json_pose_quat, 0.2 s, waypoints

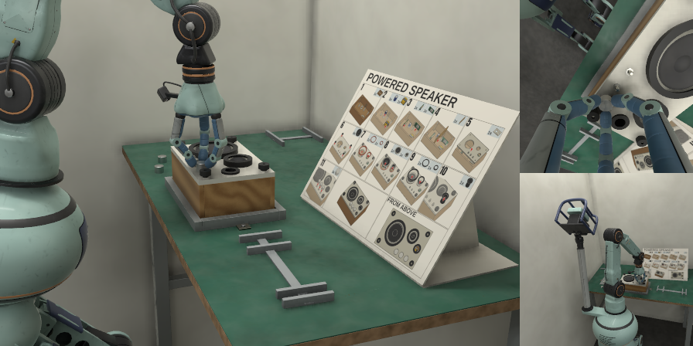R 265 -121 119, 0 0 -100, 100 9 1, 19, tips 0 -18 146, 15 8 146, -16 9 147. Base. Camera -30 -1246 481, 33 89 -32, 94 -34 0
{"arm": {"position": [0.265, -0.121, 0.119], "rotation": [0.001, 0.675, 0.738, 0.002], "gripper": 0.019, "thumb": [0.000, -0.018, 0.146], "index": [0.015, 0.008, 0.146], "middle": [-0.016, 0.009, 0.147]}, "base": [0.000, 0.000, 0.000]}

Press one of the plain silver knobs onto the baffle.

{"arm": {"position": [0.274, -0.096, 0.139], "rotation": [0.001, 0.642, 0.767, 0.002], "gripper": 0.031, "thumb": [0.000, -0.026, 0.146], "index": [0.022, 0.012, 0.146], "middle": [-0.023, 0.014, 0.146]}}
